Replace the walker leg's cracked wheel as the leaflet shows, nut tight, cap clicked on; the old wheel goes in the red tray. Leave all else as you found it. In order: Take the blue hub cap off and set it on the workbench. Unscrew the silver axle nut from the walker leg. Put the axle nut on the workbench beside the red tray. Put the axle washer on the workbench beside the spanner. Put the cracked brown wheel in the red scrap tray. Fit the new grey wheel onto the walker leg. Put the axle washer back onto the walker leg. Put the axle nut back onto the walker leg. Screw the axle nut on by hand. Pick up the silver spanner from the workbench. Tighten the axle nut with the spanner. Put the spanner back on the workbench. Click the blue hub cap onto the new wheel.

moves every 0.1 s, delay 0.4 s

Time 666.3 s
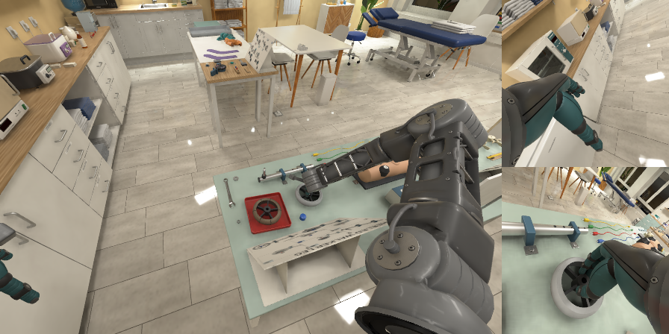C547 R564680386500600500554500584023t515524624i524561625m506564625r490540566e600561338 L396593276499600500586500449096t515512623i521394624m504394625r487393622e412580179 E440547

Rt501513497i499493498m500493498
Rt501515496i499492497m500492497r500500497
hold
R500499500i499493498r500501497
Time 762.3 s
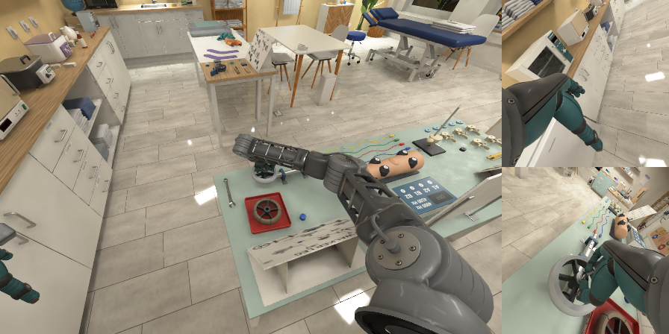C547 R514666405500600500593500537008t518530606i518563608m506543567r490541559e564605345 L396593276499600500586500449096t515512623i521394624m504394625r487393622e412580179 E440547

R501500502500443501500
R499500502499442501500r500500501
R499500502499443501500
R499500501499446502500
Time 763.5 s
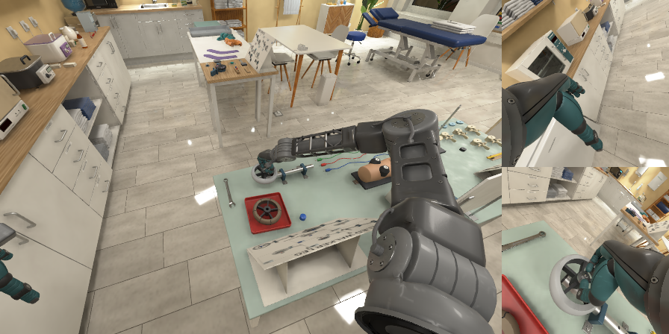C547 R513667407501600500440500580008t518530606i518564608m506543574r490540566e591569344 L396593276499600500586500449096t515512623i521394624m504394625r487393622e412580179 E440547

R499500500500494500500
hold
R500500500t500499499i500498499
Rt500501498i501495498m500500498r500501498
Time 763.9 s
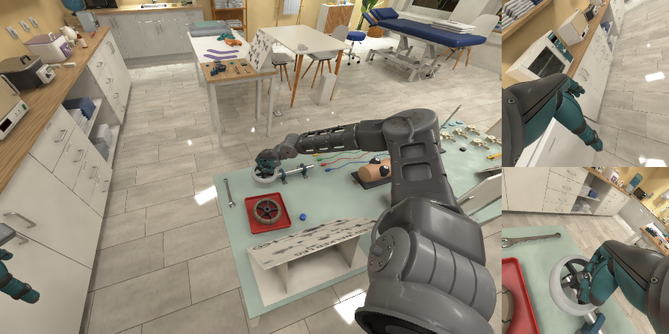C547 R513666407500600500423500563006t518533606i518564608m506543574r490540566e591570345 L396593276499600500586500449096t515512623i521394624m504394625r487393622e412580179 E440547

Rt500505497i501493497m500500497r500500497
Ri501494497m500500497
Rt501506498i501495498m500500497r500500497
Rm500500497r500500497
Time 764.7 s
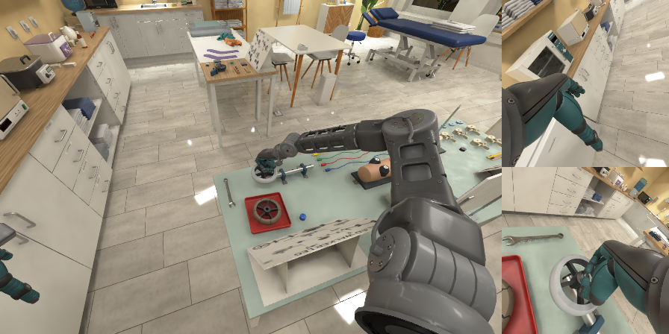C547 R513666407500600500422500562001t518535605i519559606m506543569r490540562e591570345 L396593276499600500586500449096t515512623i521394624m504394625r487393622e412580179 E440547

R500501500500520500500
R500501500500520500500t501507497m500501498r500501498
R500501500500522499500
R501501499500533499500
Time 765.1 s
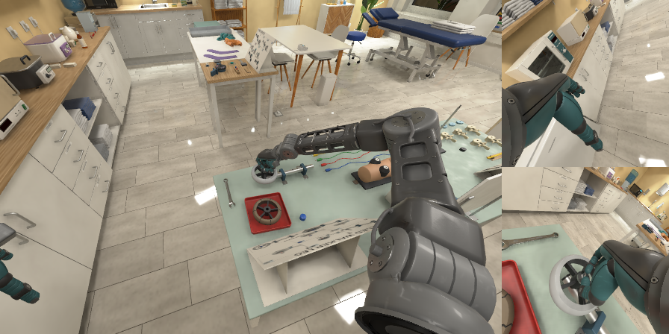C547 R513666407500600500433500574001t518535606i518559607m506543565r490541558e591569344 L396593276499600500586500449096t515512623i521394624m504394625r487393622e412580179 E440547

R501500499501545499500
R500500499501553499500
R500500499501557499500e478551503
R500500499501558499500
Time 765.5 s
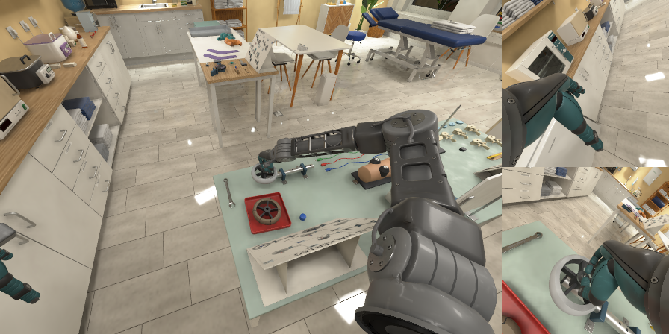C547 R513666407500600499464501593001t518535606i518559607m506544563r490542556e590572345 L396593276499600500586500449096t515512623i521394624m504394625r487393622e412580179 E440547

R500500499500558499500
R500500499500558499500
R500500499500557499500t501507497i501495497m500501500r500501499
R500500498500540499500t500503499i500498499
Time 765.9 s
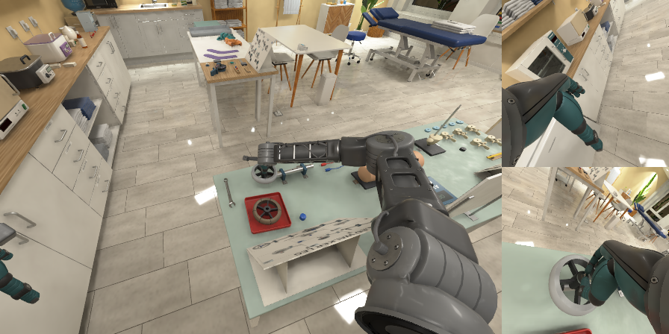C547 R514666406500600500541500591002t517535606i518558607m506544563r490542556e583590346 L396593276499600500586500449096t515512623i521394624m504394625r487393622e412580179 E440547

R500500499t500499500i500501500m500499500r500499500
Rt500496501i500503500m500499500r500499501
Rt500496500i499504500
hold
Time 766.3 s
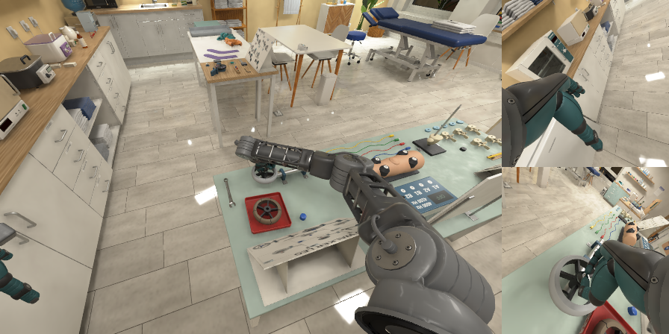C547 R513666405499600500592501540002t517535606i518559607m506545563r490543556e565605345 L396593276499600500586500449096t515512623i521394624m504394625r487393622e413580179 E440547

R500500500500499500500m500500502r500499502
R500500501500482500500i500501500m500500506r500499505
R501500502500459500500r500499505e537476503
R502501502499446500500m500500506r500499506
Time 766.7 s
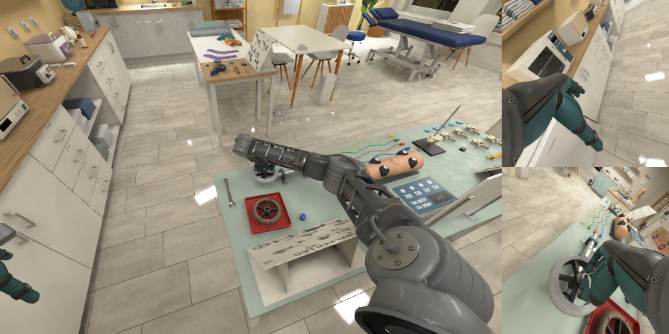C547 R513666405500600500593500537007t517531606i518562607m506544563r490542557e564606345 L396593276499600500586500449096t515512623i521394624m504394625r487393622e412580179 E440547

R501500502499443501500m500500505r500499505
R499500501499442501500m500500504
R500500501499442501500
R499500501499445501500m500500501
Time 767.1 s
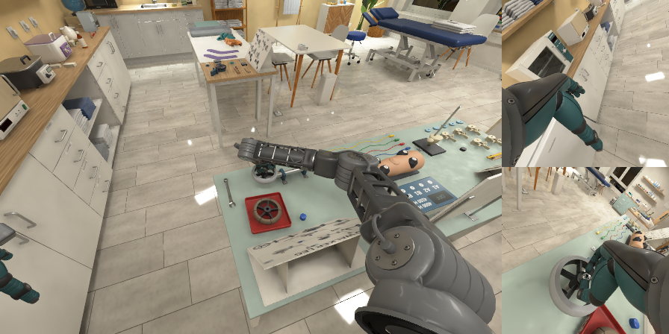C547 R514667406500600500565500576008t517530606i518563607m506544569r490541562e576598346 L396593276499600500586500449096t515512623i521394624m504394625r487393622e413580179 E440547

R499500501499449502500m500500501
R499500501499456502500
R500499501500468501500
R499499500500476501500
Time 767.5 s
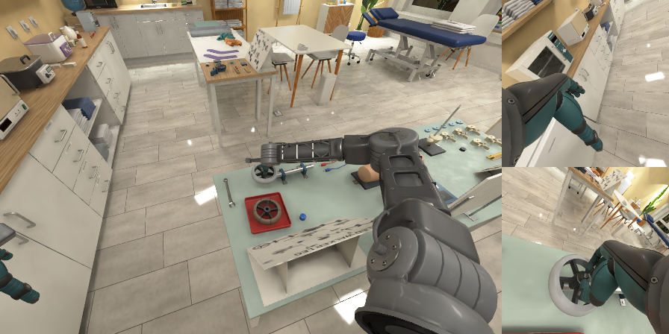C547 R514667407501600500489501599008t517530606i518563607m506544573r490540566e589577345 L396593276499600500586500449096t515512623i521394624m504394625r487393622e412580179 E440547

R499500500499480501500i500499500
R500500501499480501500
R500500501500480501500t500501500
R500500501500485501500t500505500i500500499
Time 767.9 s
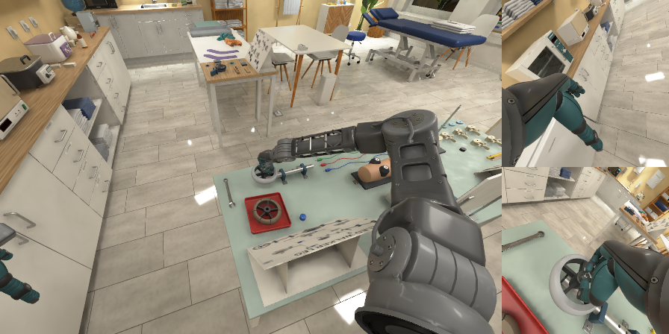C547 R513667407501600500442500581008t517530606i518564608m506544574r490540566e591569345 L396593276499600500586500449096t515512623i521394624m504394625r487393622e412580179 E440547

R500500500500493500500i500500499
Ri500501500
Rt500498500i500499500
Rt500500499i500497499m500500499r500500499
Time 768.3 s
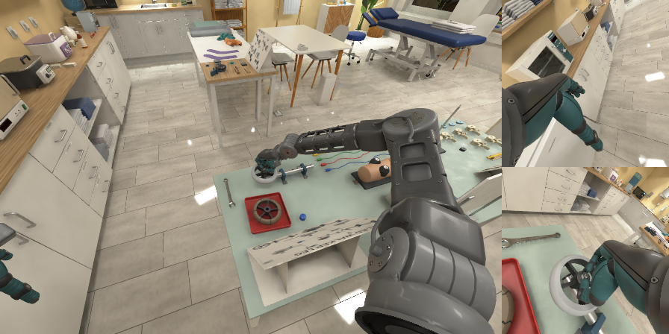C547 R513666407500600500423500563007t517532606i518564608m506544574r490540566e591570345 L396593276499600500586500449096t515512623i521394624m504394625r487393622e412580179 E440547

Rt501503498i501494498m500500497r500500497
Rt501506497i501493497
Ri501494498m500500497r500500497
Rt501505498m500500497r500500497
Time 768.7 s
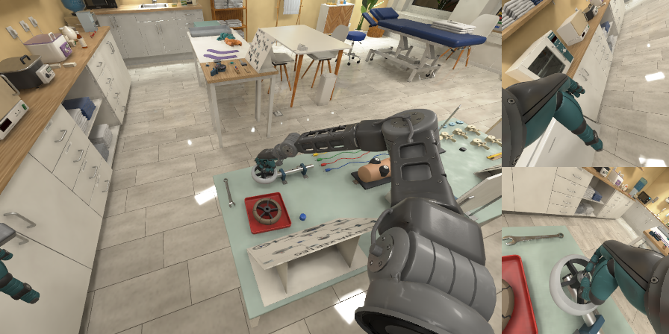C547 R513666407500600500422500562005t517533606i518564607m506544574r490540566e591570345 L396593276499600500586500449096t515512623i521394624m504394625r487393622e412580179 E440547

Ri501495498m500500497
R500500500500505500500t501506498i501495498m500500497r500501497
R500500499500513500500i501494498m500500497r500501497
R500500499500518500500m500500497
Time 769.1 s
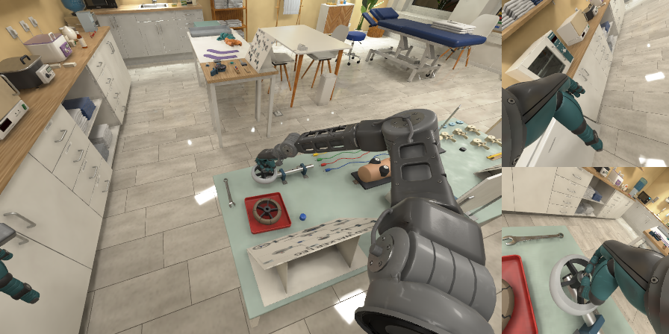C547 R513666407500600500422500562001t518535605i518560606m507544570r490540562e591570345 L396593276499600500586500449096t515512623i521394624m504394625r487393622e412580179 E440547

R500501500500520500500t500507497m500500497r500501498
R500501500500520500500i501493497r500501498
R500501500500521499500m500501498
R500501500500531499500
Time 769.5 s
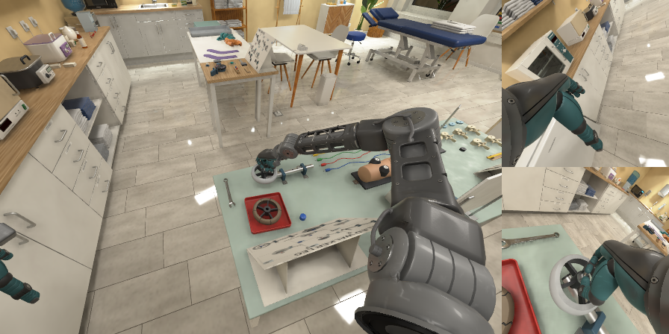C547 R513666407500600500432500573001t518536606i518560607m507544566r490541558e591569345 L396593276499600500586500449096t515512623i521394624m504394625r487393622e412580179 E440547

R500501499501543499500
R500500499501552500500
R500500499501556500500
R500500499500558499500e471556501
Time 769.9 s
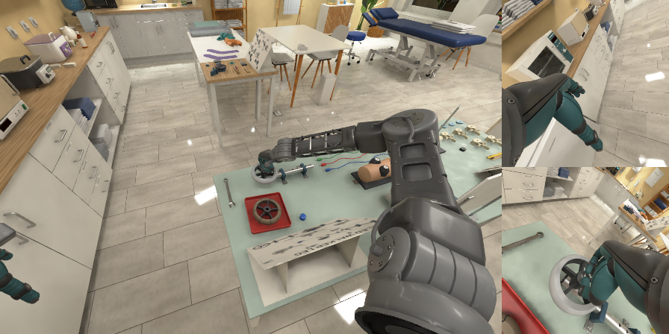C547 R513666407500600499461501592001t517535606i518559607m507545563r490542556e590571345 L396593276499600500586500449096t515512623i521394624m504394625r487393622e412580179 E440547

R500500499500558499500
R500500499500558499500
R500500499500558499500
R500500498499544498500
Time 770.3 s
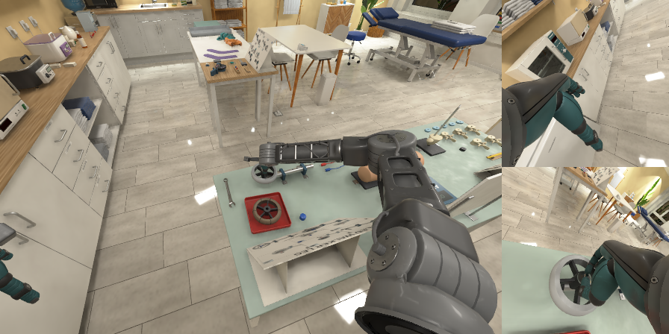C547 R513666406499600500537500593002t517535606i518559607m507545563r490542556e584590345 L396593276499600500586500449096t515512623i521394624m504394625r487393622e412580179 E440547

R500500499499521498500
R501501499
Rt502506498i501497498r500501499
R501501499499500500500i501496497
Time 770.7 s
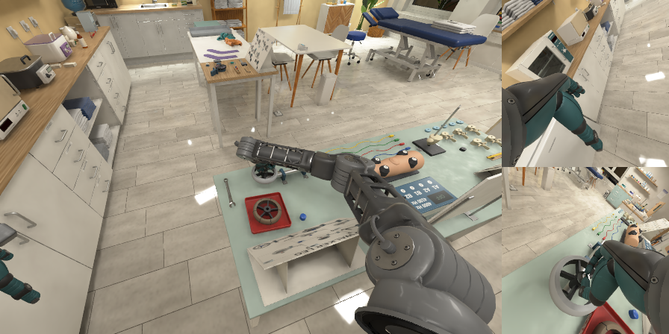C547 R513667406499600500591500541001t517535606i518559608m507545563r490542556e566606344 L396593276499600500586500449096t515512623i521394624m504394625r487393622e413580179 E440547

Rt500503499i500498499r500501500
R500501500t499500500i499500500r500499501
R500501501500485500500t500497500i500502500
R501501502500463501500t500496500i500504500
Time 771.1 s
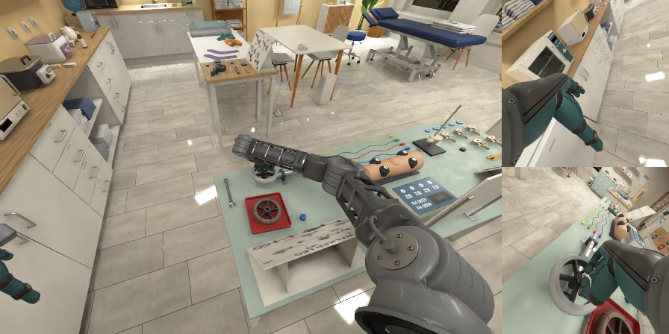C547 R513667405500600500593500537001t517535606i519559607m507545563r490543555e564607344 L396593276499600500586500449096t515512623i521394624m504394625r487393622e413580179 E440547

R502501501500448501500e548466504
R501500501500443500500
R500500501499442500500
R499500501499442501500
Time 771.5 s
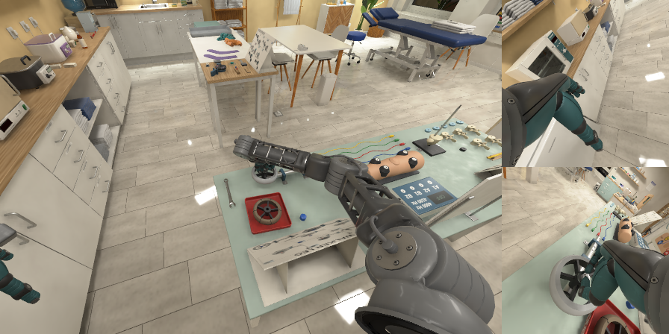C547 R513667406500600500582500558005t517533606i518561607m507545563r490542556e570604344 L396593276499600500586500449096t515512623i521394624m504394625r487393622e413580179 E440547

R500500501499444502500m500500501r500500501
R500500501499448501500i499501500m500499505r500499505
R499500501498454501500m500499506r500499505
R499500501499466501500m500499505
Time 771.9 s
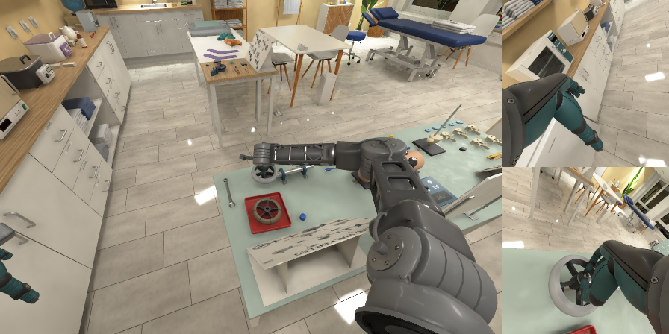C547 R513667406501600500512500599008t517531606i518563607m507545563r490542556e587584345 L396593276499600500586500449096t515512623i521394624m504394625r487393622e412580179 E440547

R500500501499475502500
R500500500499480501500
R500500500500481501500
R499500500500481501500
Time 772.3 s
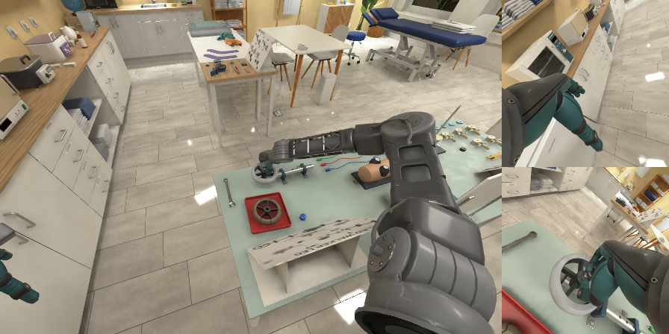C547 R513666407501600500450501586007t517531606i518563607m507544569r490541561e591570345 L396593276499600500586500449096t515512623i521394624m504394625r487393622e412580179 E440547

R499500501500483501500t500505500i500496501m500500505r500499505
R499500501500490500500
Ri500495500
Rt500497500i500495500
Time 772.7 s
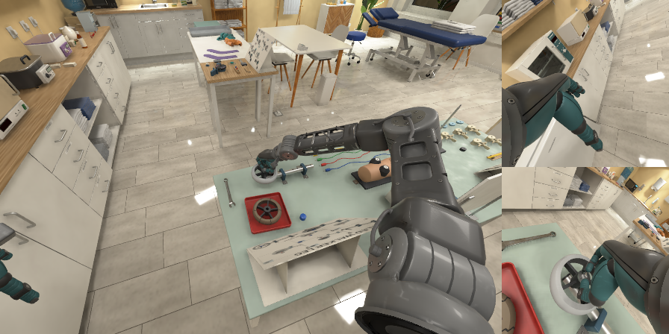C547 R513666407500600500427500569007t517531606i518564607m507543569r490541561e591569345 L396593276499600500586500449096t515512623i521394624m504394625r487393622e412580179 E440547

Rt500498500i500499500
Rt501502498i501497498m500500499r500500499
Rt501506497i501495496m500500497r500500497
Rt501507497i501493496
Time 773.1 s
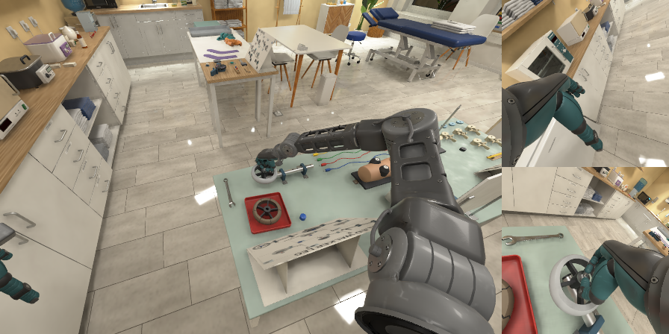C547 R513666407500600500422500562003t517533607i518559608m507543574r490540566e591569345 L396593276499600500586500449096t515512623i521394624m504394625r487393622e412580179 E440547

R500500499500503500500m500500497r500500497
R501500499500510500500t501506498i502492497m500500497r500500497
R501500499500516500500i502492496m500500497
R501501499500519500500m500500497r500501497
R500501499500520500500m500500497r500501497
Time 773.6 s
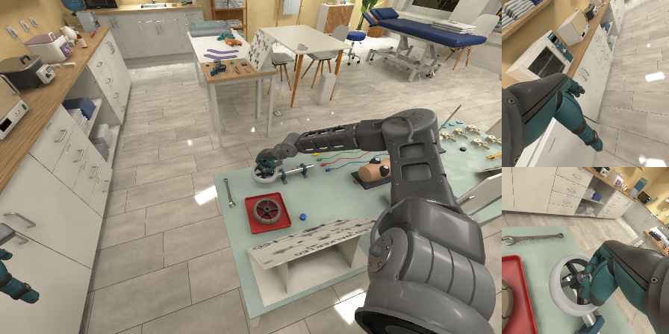C547 R513666407500600500423500563001t518535605i518559608m507543571r490540563e591569345 L396593276499600500586500449096t515512623i521394624m504394625r487393622e412580179 E440547

R500501499500520500500
R500501499500524499500m500500497r500501497
R500500499501536499500
R500500498501548500500
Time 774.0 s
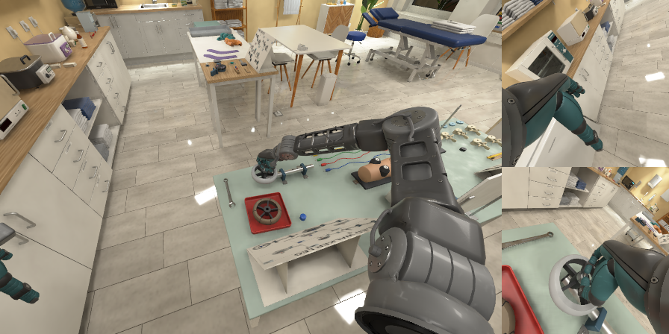C547 R513666407500600499441500581001t518535606i519558608m507543567r490541559e591569345 L396593276499600500586500449096t515512623i521394624m504394625r487393622e412580179 E440547

R500500498501555500500m500501498r500502499
R499500499501557499500
R499500498500558499500
R499500498500558499500e456549500
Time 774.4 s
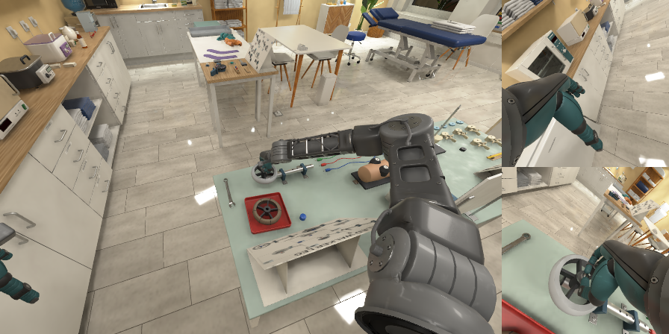C547 R514666407500600499487501599001t518534606i519558608m507543564r490542556e589576345 L396593276499600500586500449096t515512623i521394624m504394625r487393622e412580179 E440547

R498500498500558499500
R498499498500552499500
R498500498500532499500
R499500499500512499500
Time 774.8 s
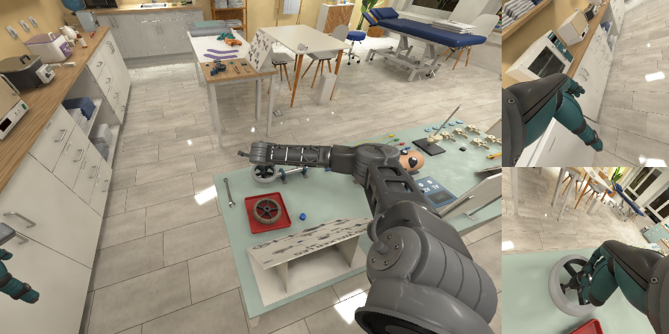C547 R514667406499600499564501577002t518534606i519558608m507544563r490544556e577599345 L396593276499600500586500449096t515512623i521394624m504394625r487393622e412580179 E440547

hold
hold
Rt500505498i500495497
R499500500500496500500t500501499i500498499
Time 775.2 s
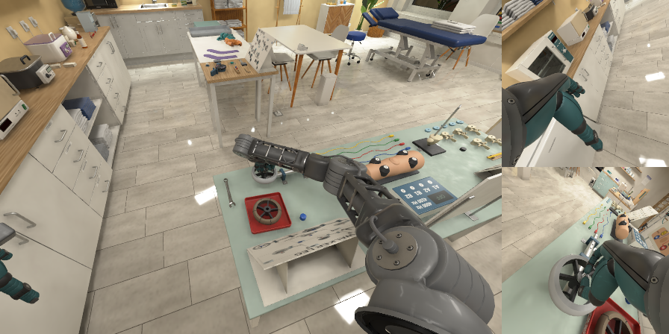C547 R513666405500600500593500537002t518534606i519558608m507544563r490544556e564607344 L396593276499600500586500449096t515512623i521394624m504394625r487393622e412580179 E440547

R500501501500477500500t500499500i500501500
R501501502500456500500t500496501i500503500e540474503
R501501502499445500500t500495502i500504500
R501500502499442500500
R500500502499442501500t500498499
